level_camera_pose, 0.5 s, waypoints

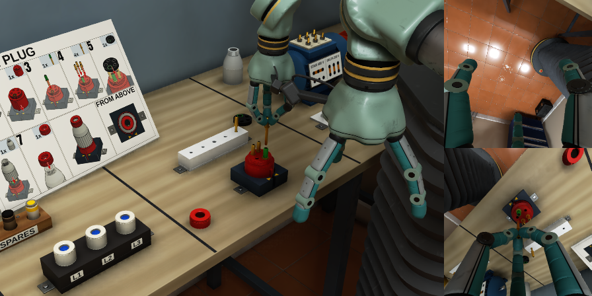R 104 577 1047, 0 100 1, -88 -1 48, 3, tips 0 -8 145, 8 5 145, -9 5 145. L 168 424 588, 0 100 0, -7 0 100, 142, tips 0 82 147, 71 -41 147, -71 -41 147. Camera 729, 1 53 85, 100 -2 0
R526644512500600501412499548003t500500500i500500500m500500500 L542606397500600500493500600142t500500500i500500500m500500500

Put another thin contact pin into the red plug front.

R526648512500600500412500548000t500512493i484491489m517490488
